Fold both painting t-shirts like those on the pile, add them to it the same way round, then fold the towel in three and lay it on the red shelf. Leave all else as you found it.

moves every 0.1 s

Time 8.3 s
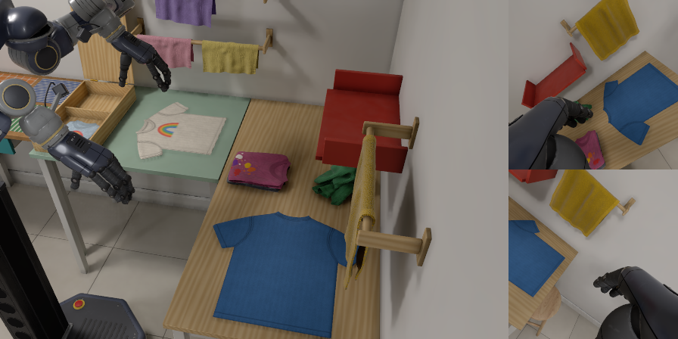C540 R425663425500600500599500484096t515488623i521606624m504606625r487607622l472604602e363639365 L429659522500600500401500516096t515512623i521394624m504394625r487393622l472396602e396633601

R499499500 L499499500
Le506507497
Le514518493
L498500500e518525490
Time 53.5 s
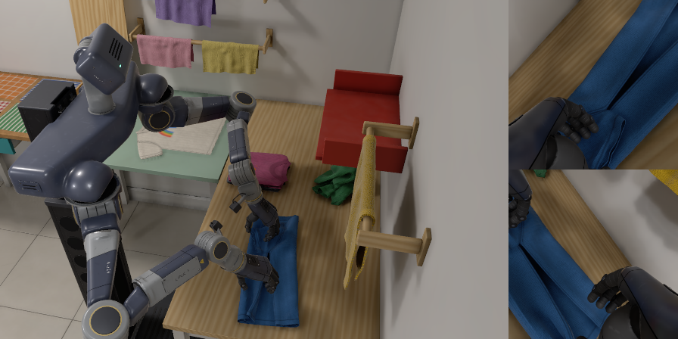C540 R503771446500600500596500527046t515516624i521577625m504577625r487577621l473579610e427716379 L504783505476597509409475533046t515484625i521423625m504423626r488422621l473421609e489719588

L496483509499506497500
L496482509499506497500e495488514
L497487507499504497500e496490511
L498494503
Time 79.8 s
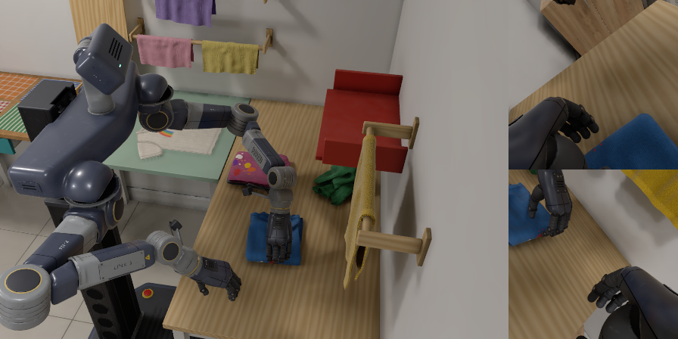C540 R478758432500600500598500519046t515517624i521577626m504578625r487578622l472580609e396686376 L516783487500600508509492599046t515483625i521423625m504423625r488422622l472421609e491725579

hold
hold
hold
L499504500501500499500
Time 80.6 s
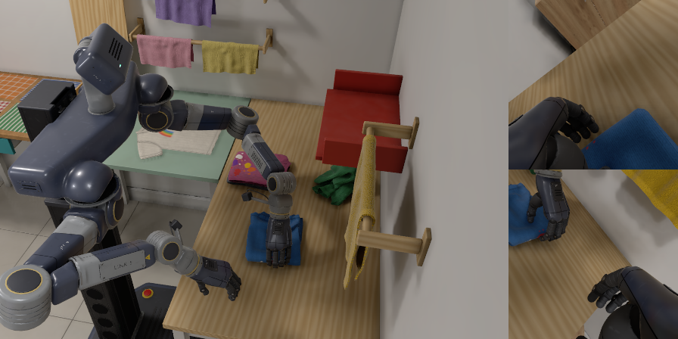C540 R478758433500600500598500519046t515517624i521577626m504578625r487578622l472580609e396686376 L516789487501599511509489599046t515483625i521423625m504423625r488422622l472421609e491726577

L498510500
L499505500501500499500
L499501500
hold
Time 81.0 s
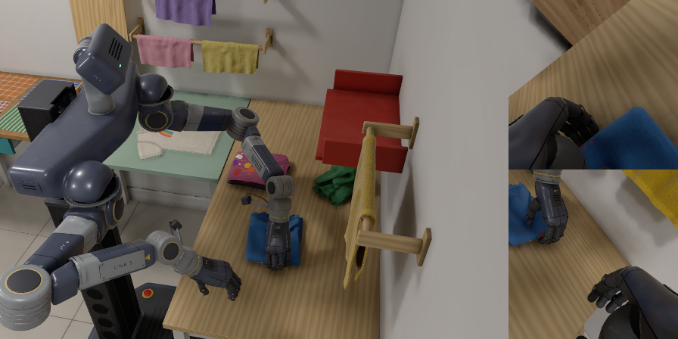C540 R478758433500600500598500519046t515517624i521577626m504578625r487578622l472580609e396686376 L516791486502599513509487599046t515484625i521423625m504423625r488422622l472421609e491727576

hold
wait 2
L499501501t500500499
hold
L500501501
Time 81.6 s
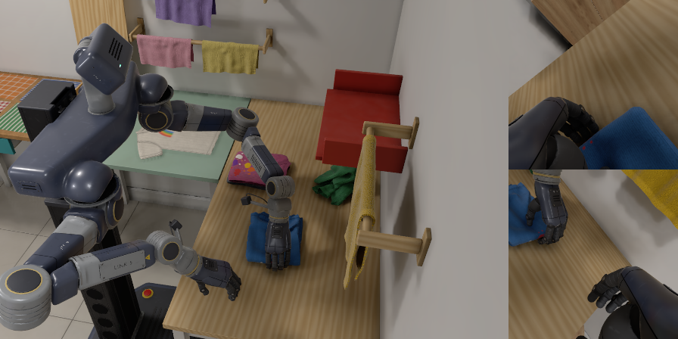C540 R478758433500600500598500519046t515517624i521577626m504578625r487578622l472580609e396686376 L516791486502599513509487599046t515484624i521423625m504423625r488422622l472421609e491728576

L500501501
L499501501
Lt500500501
Li500499500
L499502501
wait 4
Li500498501
Lm500499500
Lt500499500i500499501m500501500r500501500l500501500
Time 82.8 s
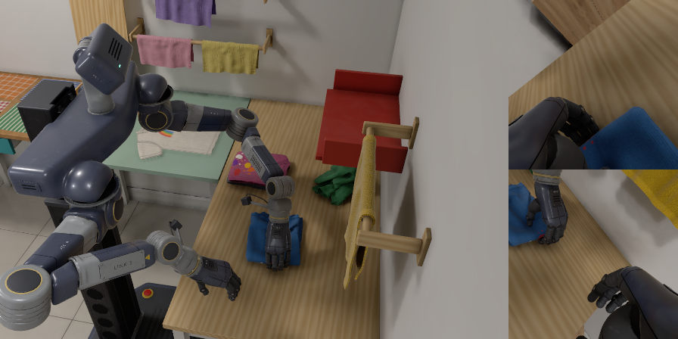C540 R478758433500600500598500519046t515517624i521577626m504578625r487578622l472580609e396686376 L516792486502599512509488599046t515484625i521424626m504423625r488422622l472421609e491728576

L499502503t500495500i500505500m500505500r500505500l500506500
L499502504i500506500
L500502504502500500500t500495500m500505500r500505500l500506500
L500502505t500495500i500507500m500505500r500505500l501506500
